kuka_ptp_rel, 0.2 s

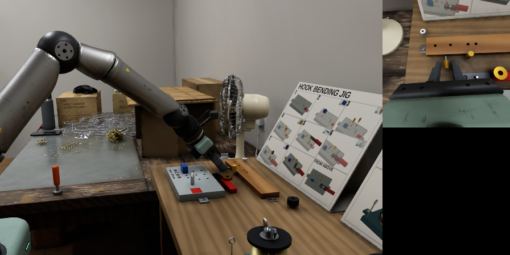R joints -27 35 -8 92 -28 17 43, 702 218 17, 64 3 -77, 5 -100 0, 27. Torso joints 393. Base. Camera 376 -798 374, 22 95 -21, 97 -23 -1

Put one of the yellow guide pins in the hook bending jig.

GRIP(0.0)
